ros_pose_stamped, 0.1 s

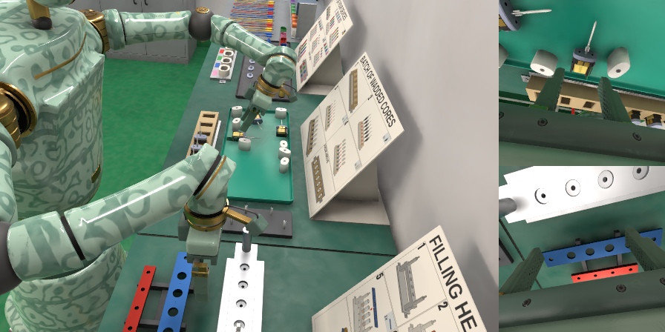R 508 -355 100, 0 0 -100, 0 -100 0, 110. L 536 206 65, -42 0 -91, 0 -100 0, 46. Base. Camera 581 -816 678, -2 80 -60, 100 6 5
right_pose: {position: {x: 0.5078, y: -0.3551, z: 0.1000}, orientation: {x: 1.000, y: 0.000, z: 0.000, w: 0.000}}
right_gripper: {position: 0.1100}
left_pose: {position: {x: 0.5357, y: 0.2059, z: 0.0651}, orientation: {x: 0.976, y: 0.001, z: -0.217, w: 0.001}}
left_gripper: {position: 0.0461}
base: {forward: 0.0000, left: 0.0000, turn_left: 0.000}

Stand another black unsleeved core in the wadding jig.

right_pose: {position: {x: 0.5076, y: -0.3552, z: 0.1000}, orientation: {x: 1.000, y: 0.000, z: 0.000, w: 0.000}}
left_pose: {position: {x: 0.5354, y: 0.2062, z: 0.0655}, orientation: {x: 0.976, y: 0.001, z: -0.217, w: 0.001}}
